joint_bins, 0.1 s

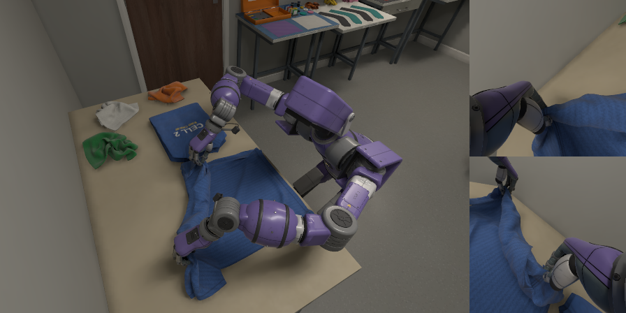R joints 151 59 -95 118 -106 73 -124, 557 -185 915, 6 1 -100, 99 12 6, 0, tips 15 46 121, 19 58 125, 5 59 126, -13 53 122. L joints 140 28 -92 65 79 -61 29, 742 127 903, 7 -1 -100, -98 21 -7, 0, tips 14 -45 121, 16 -60 125, 3 -57 124, -13 -54 122. Torso joints 222. Base. Camera 800 490 1697, -34 -59 -73, -88 48 2

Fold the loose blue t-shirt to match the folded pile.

128 125 129 122 127 128 126 0 128 128 128 128 128 128 128 128 128 128 128 128 130 131 128 134 125 126 134 0 128 128 128 128 128 128 128 128 128 128 128 128 128 128 128 128
